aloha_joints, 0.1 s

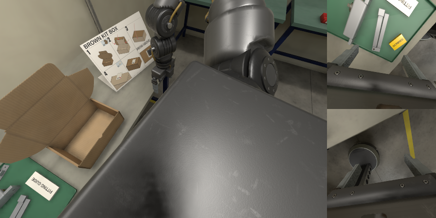R joints -49 131 13 137 -41 -10 156, 333 -398 178, 0 0 -100, 0 -100 0, 110. L joints 108 57 -122 105 -71 5 72, 479 432 196, 0 0 -100, -90 -44 0, 110. Torso joints 874. Base. Head -55 62. Camera 90 -54 691, 27 -39 -88, -82 -58 0
[1.878, 0.988, -2.123, 1.835, -1.246, 0.084, 1.265, 1.00, -0.863, 2.281, 0.226, 2.398, -0.721, -0.178, 2.717, 1.00, 0.874, 0.000, 0.000, 0.000, -0.955, 1.078]

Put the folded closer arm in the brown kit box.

[1.883, 1.003, -2.123, 1.850, -1.248, 0.079, 1.266, 1.00, -0.861, 2.284, 0.226, 2.411, -0.723, -0.188, 2.727, 1.00, 0.874, 0.009, 0.000, -0.025, -0.955, 1.078]
